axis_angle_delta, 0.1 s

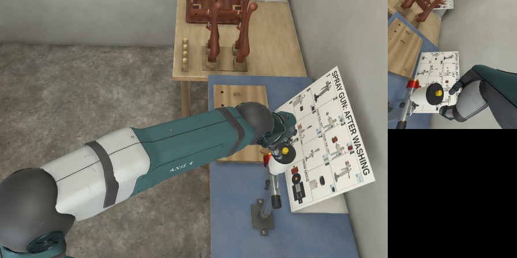R 449 -457 1181, -12 -34 -93, 91 -41 3, 17, tips 15 24 125, 15 69 126, 6 43 74. Base. Camera 38 -293 1831, 55 7 -83, 16 -99 2

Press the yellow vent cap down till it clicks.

position: -2.5 2.8 3.2; rotation: 0.46 0.80 -0.39 0.1; gripper: 2.5; thumb: 0.0 -0.6 0.0; index: 0.0 0.5 0.0; middle: 0.0 0.0 0.0
base: 0.0 0.0 0.0
